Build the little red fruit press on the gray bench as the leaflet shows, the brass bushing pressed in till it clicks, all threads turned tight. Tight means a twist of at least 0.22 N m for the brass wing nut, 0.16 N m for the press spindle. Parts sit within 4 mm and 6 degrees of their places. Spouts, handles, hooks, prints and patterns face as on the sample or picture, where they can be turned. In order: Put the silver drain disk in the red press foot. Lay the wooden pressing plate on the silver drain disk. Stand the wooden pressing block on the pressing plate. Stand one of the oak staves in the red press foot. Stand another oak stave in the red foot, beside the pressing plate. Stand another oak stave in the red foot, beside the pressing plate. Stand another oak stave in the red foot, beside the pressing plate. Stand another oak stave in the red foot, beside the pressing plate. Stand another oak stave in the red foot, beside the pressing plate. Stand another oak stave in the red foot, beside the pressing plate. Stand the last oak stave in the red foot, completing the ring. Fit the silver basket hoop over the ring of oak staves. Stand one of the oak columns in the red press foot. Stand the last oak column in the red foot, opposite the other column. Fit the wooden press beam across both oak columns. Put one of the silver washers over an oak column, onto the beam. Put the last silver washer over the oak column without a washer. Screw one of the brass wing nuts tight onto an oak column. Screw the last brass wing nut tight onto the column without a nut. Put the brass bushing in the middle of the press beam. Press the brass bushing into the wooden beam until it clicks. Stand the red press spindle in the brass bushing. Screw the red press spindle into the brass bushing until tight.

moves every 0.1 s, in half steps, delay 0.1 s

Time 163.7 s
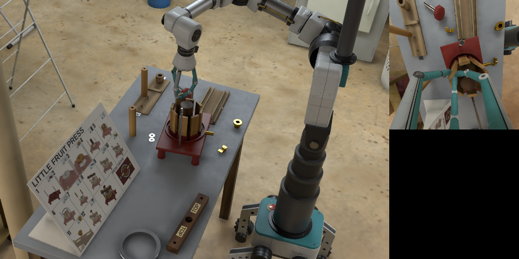C541 R509796637495600506554507416005t500486699i504504698m495504698e562719707

R501512499
R501514499
R503514497t500511496i489492495m509494496
R503512497
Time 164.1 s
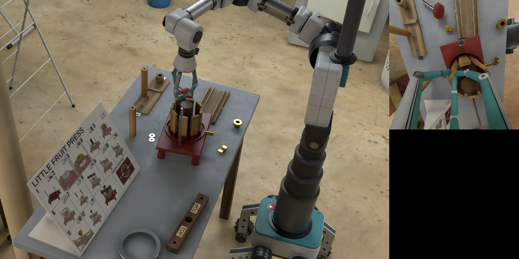C541 R509799638494600505554507416005t500486699i504504698m495504698e562720708

R502512496
R500512497
R500512497
R501512499t500508497i491493496m508494496
